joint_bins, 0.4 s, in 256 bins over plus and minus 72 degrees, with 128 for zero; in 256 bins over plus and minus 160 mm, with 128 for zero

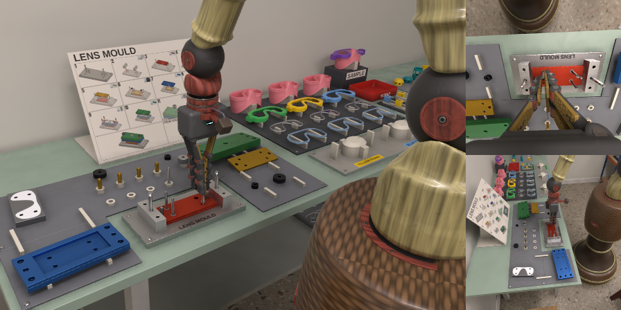R joints 20 14 36 106 0 24 11, 467 -156 71, 0 0 -100, 51 86 0, 4. Torso joints 235. Base. Camera 108 604 573, 32 -83 -46, -93 -38 4

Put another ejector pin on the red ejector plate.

128 129 129 128 128 127 128 0 128 128 128 128
